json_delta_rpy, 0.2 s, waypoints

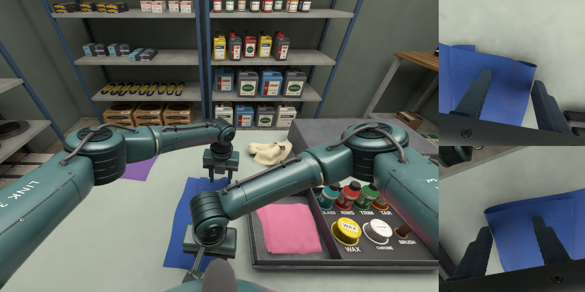R 294 20 33, 0 1 -100, 10 99 1, 50. L 545 -4 33, 1 1 -100, -11 -99 -2, 50. Base. Head 0 40. Camera 114 0 546, 77 0 -64, 0 -100 0

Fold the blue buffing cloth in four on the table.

{"right": {"position": {"x": -2.0, "y": 1.0, "z": -11.0}, "rotation": {"roll": 0.1, "pitch": 0.1, "yaw": 0.7}}, "left": {"position": {"x": 1.0, "y": 2.1, "z": -11.0}, "rotation": {"roll": -0.1, "pitch": -0.1, "yaw": 0.0}}, "base": {"forward": 0.0, "left": -0.4, "turn_left": 0.0}, "head": {"pan": 0.0, "tilt": 0.1}}
